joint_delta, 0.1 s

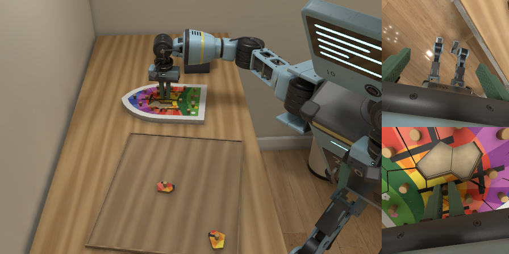R joints 130 115 -92 75 -94 94 -81, 180 -785 38, 0 0 -100, 65 -76 0, 11. L joints 139 27 -60 114 -58 115 -81, 350 107 289, 0 0 -100, 0 -100 0, 110. Torso joints 333. Base. Camera 1004 322 915, -52 -61 -60, -76 66 -1

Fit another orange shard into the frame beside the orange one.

R500500500500500500500516
